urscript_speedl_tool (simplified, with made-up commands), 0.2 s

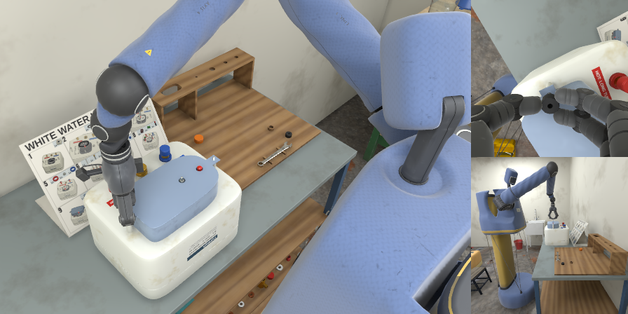R -200 829 658, 0 100 0, -28 0 96, 15, tips 0 -21 159, 15 16 160, -15 16 160. Base. Camera 1113, 5 70 71, 100 -7 0

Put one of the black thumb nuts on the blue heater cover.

speedl(in_tool([-0.002, -0.005, 0.026, 0.00, 0.00, 0.00]), a=5)
rq_move(254)
set_thumb([0.000, 0.000, 0.000])
set_index([0.000, 0.000, 0.000])
set_middle([0.000, 0.000, 0.000])
set_base([0.000, 0.000, 0.00])
